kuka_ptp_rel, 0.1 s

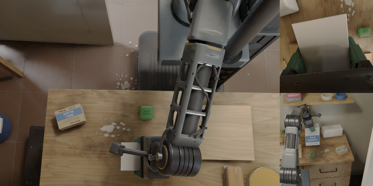R joints -78 34 76 -22 68 85, 235 522 188, 36 -1 -93, 2 -100 2, 70. Torso joints 518. Camera 250 519 924, -1 -22 -98, -100 -2 1

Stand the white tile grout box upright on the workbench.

PTP_REL {A1 1.25, A2 -1.28, A3 2.02, A4 0.22, A5 -2.31, A6 -4.50}
GRIP(60.2)
